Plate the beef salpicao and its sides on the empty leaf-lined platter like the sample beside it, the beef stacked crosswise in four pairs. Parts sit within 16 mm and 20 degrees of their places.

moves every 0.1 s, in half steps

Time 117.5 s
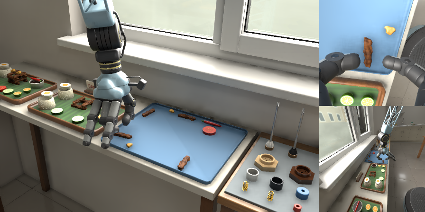C527 R473622458512599490458496409035t500469658i530624657m500528660r470624657e444452414

hold
hold
hold
R500516497500502500500t500504500m500496500
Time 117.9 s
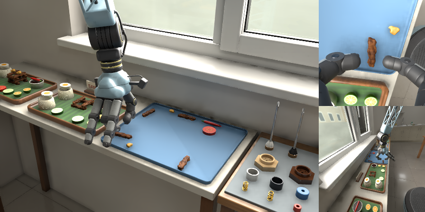C527 R474622460513599490458496409034t500470658i530624657m500528660r470624657e444452414

R498530496500504500500t500505500m500495500
R498534496m500495500
R500524497t500504500m500495500
R498514499m500495500
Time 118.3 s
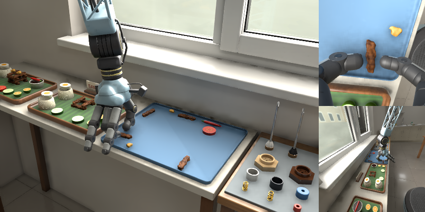C527 R473628459512599490456496410025t500474658i530624657m500522660r470624657e445456417

R498508499t500503500m500495500
R500504500t500503500m500495500
Rt500504500m500495500
Rt500504499m500495500
